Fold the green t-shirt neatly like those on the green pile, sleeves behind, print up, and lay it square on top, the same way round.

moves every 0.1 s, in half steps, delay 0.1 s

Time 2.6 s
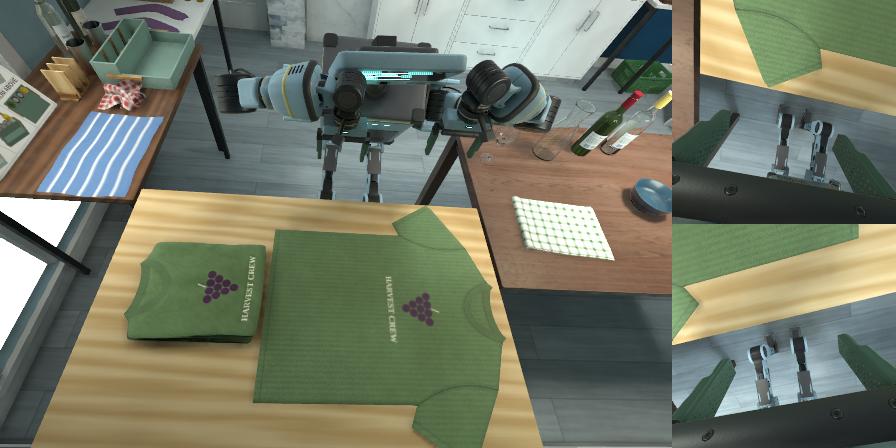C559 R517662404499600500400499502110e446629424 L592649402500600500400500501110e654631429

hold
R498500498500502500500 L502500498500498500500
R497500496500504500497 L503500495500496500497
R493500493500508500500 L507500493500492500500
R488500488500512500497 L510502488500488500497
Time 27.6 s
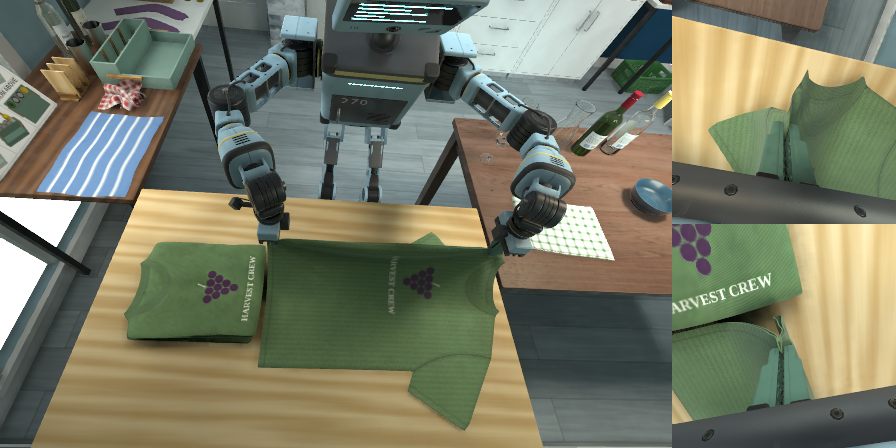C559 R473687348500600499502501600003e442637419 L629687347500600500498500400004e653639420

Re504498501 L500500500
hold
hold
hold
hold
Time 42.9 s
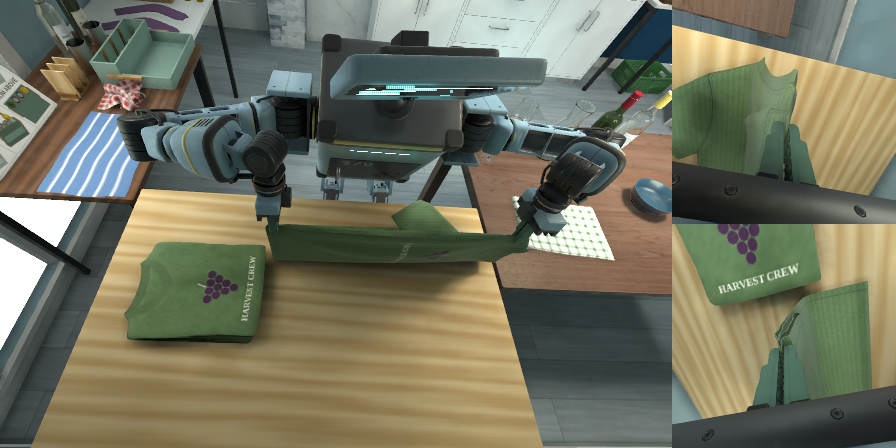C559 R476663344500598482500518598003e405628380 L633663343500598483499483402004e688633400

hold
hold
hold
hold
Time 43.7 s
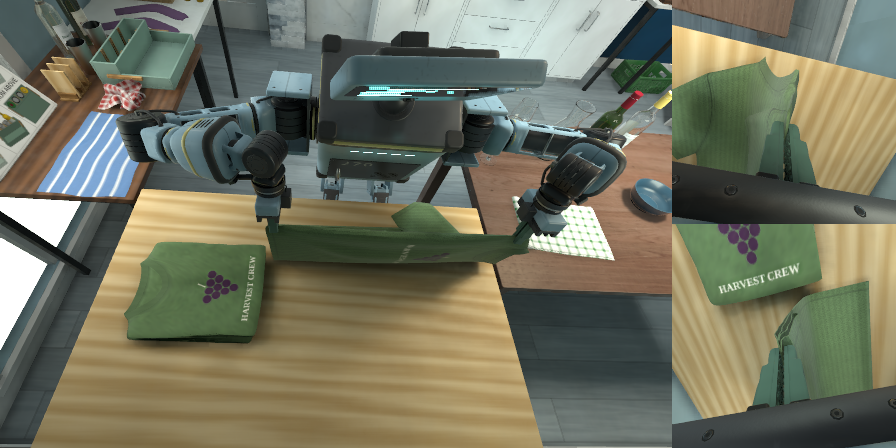C559 R476663344500598482500518598003e405628379 L633663343500599483499483401004e688633400

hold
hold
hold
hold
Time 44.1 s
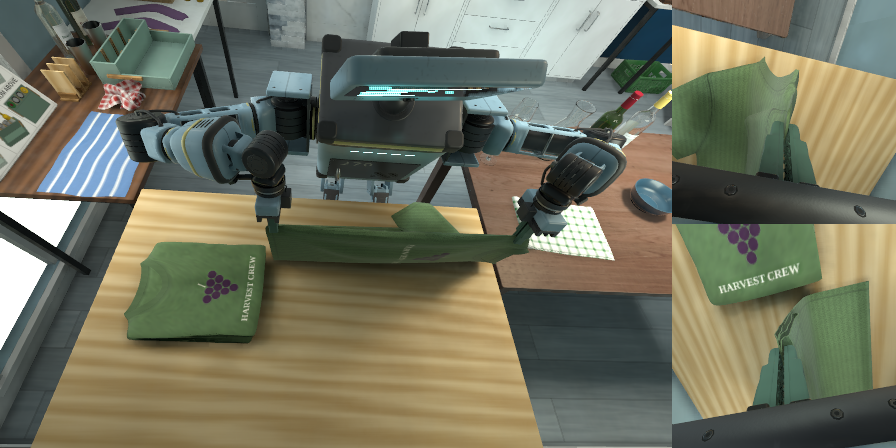C559 R476663344500598482500518598003e405628379 L633663343500599483499483401004e688633400

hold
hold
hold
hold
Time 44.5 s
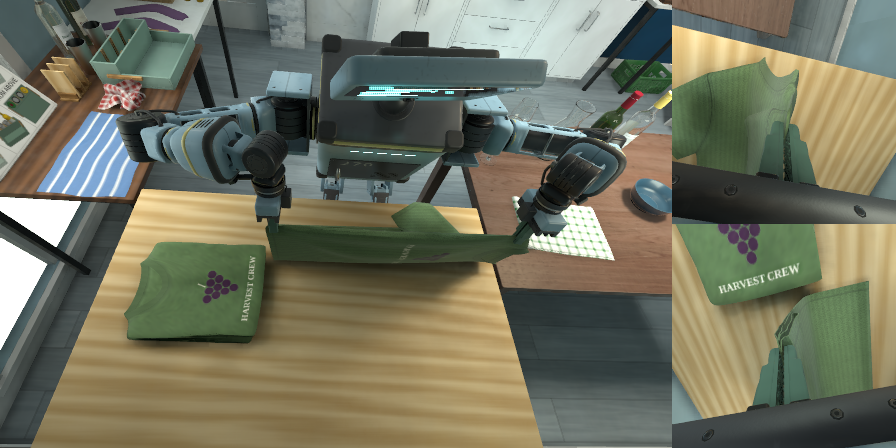C559 R476663344500598482500518598003e405628379 L633663343500599483499483401004e688633400

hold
L500500500
R500502498 L500502498
R499504496 L499504496
R501506492502500500500 L501506492502500500500
R500510488504500499500 L500508488
R500514484 L501512482504500499500
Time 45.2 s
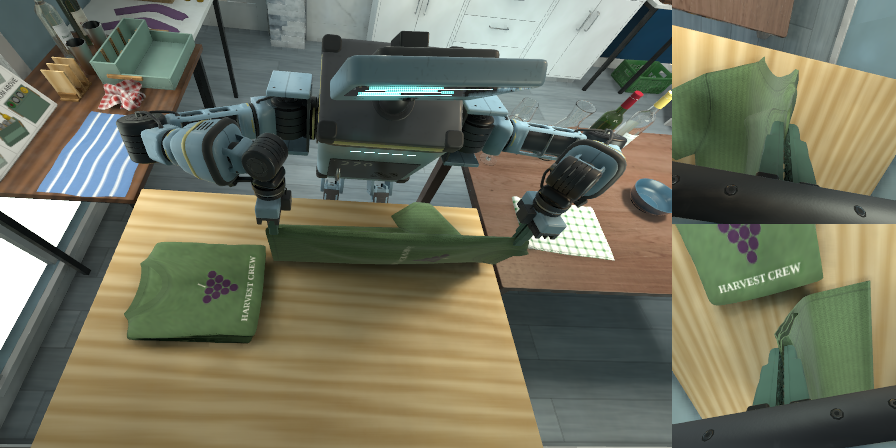C559 R476664343500599483500517599003e406628379 L633664342500599484499484401004e688633399

R499518480504500501500 L501516478506500499500
R500522476506500501500 L500522474506500501500
R500524472508502501500 L500524472506500501500
R499526470508502499500 L501526467506500499500
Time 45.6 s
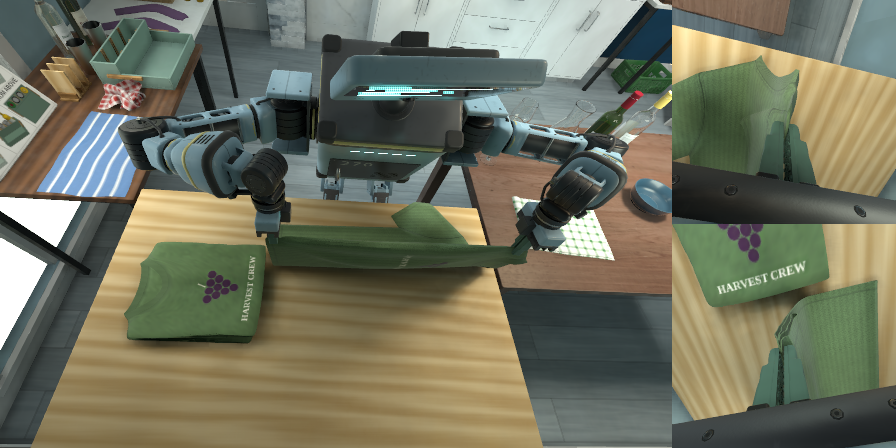C559 R476668339500599486500514599003e407630376 L632668337500599487499487401004e687633395

R499530468506500499500 L501528465506500499500
R499530468506500501500 L501528465506500501500
R499530468508500501500 L501528465506502501500
R501530467508500501500 L499530466508502499500
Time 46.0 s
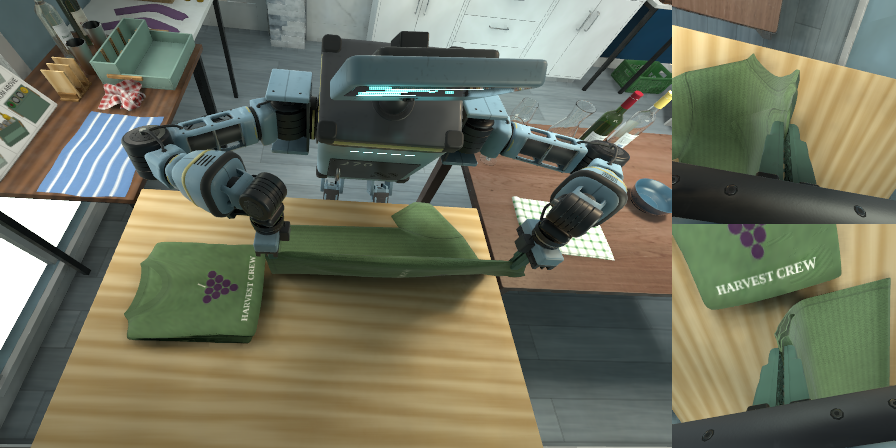C559 R476675331500600492501508600003e409632372 L633675329500600492499492400004e685635389

R499530468508502501500 L499530468508500499500
R499530468506502499500 L501530467506500499500
R499530468506500499500 L501528467506500499500
R499530468508500501500e517506477 L499528466508500501500
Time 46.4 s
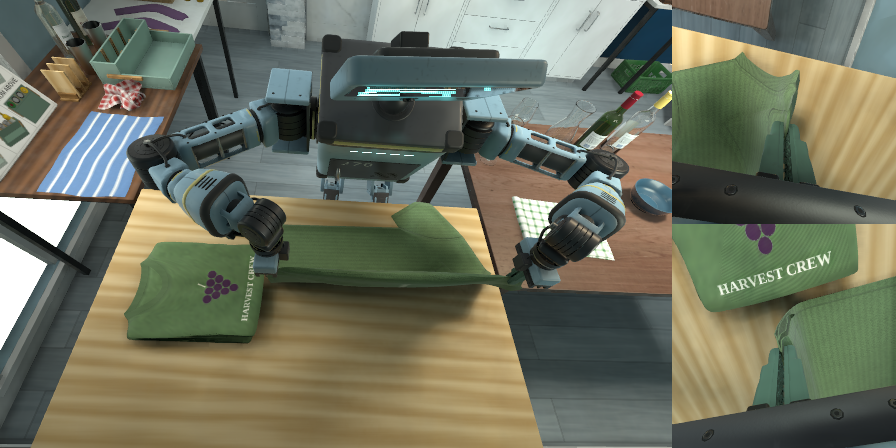C559 R476682324500600498502502600003e412635368 L633682322500600498498498400004e683636382

R499530470510500500500e519504477 L499530466510500500500e485502466
R499528470510500500500 L499532468510500498500
R499530470512500500500 L499530468510500498500
R499530470512500500500 L499532470512500500500
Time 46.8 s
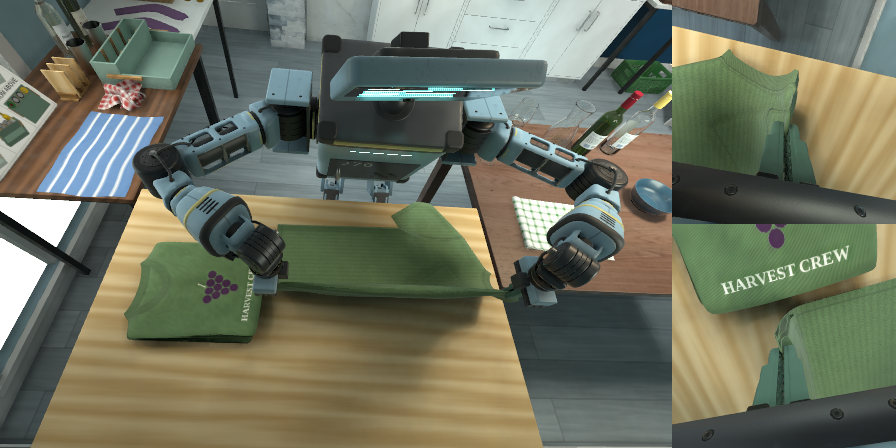C559 R475689317500600506502494600003e415637363 L632688315500600506498506400004e679638374

R499530468510500500500 L499530468510500500500
R499532470510500500500 L499530468510500500500
R499532470510500498500 L499532470510500498500
R499530470510500498500 L499532470512500498500
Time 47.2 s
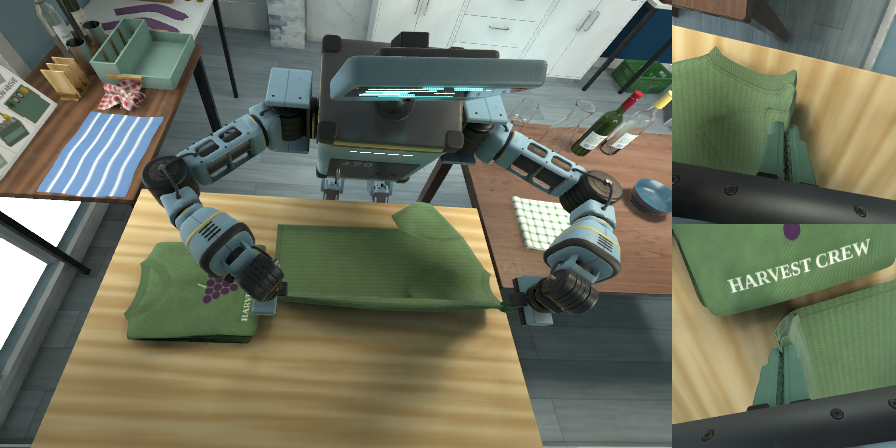C559 R475696310500599515502485599003e421640357 L632695308500599514498514401004e674640366

R497530470510500500500 L499530470512500500500
R497532470512500500500 L499532470512500500500
R500532472512500500500 L499532470512500500500
R500532472512500500500 L499532470512500498500
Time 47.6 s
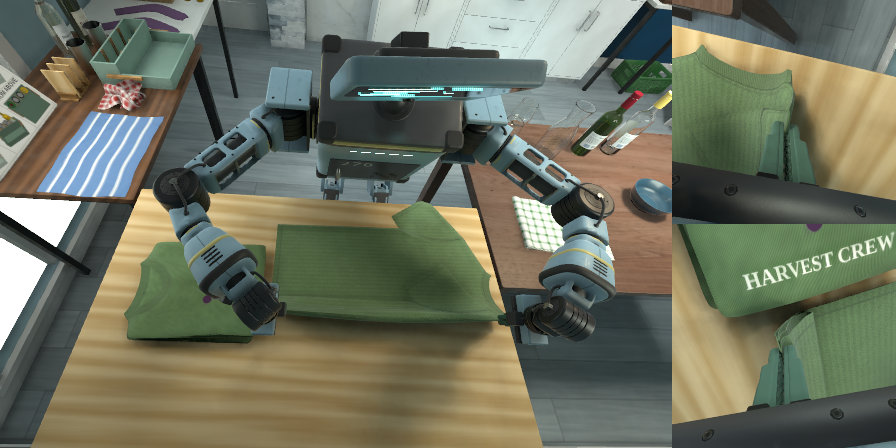C559 R475703304501597524502476597003e427643352 L632702301500597524498524403004e667643358

R500532472512500500500 L500532472512500498500
R500532472514500500500 L502532471512500500500
R500532472514500500500 L501532469512500500500
R500530472512500500500 L500532472512500498500
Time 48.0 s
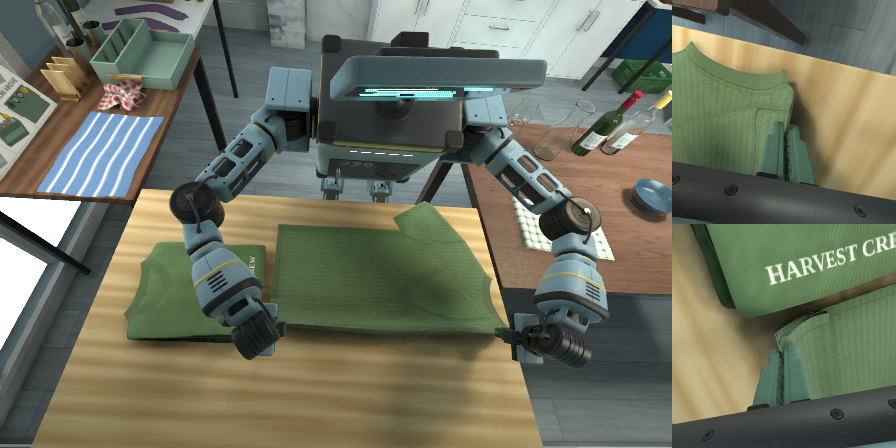C559 R475710298501594534502466594003e435647346 L632709295500594533498533406004e658647350

R498528476510500500500 L498528474510502498500
R499524478506500501500 L500524476508502499500
R499520480504500501500 L501520480506500499500
R500516484 L500516484
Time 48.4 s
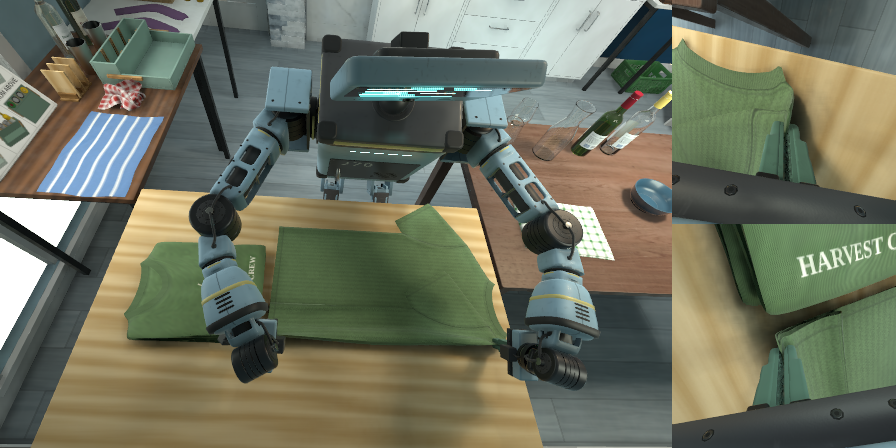C559 R475715292501592540502460592003e446651341 L632715290501592540498540408004e646650343

R500512488502500500500 L500514486502500500500
R501508492502500500500 L500510490502500500500
R499506494
L500502498
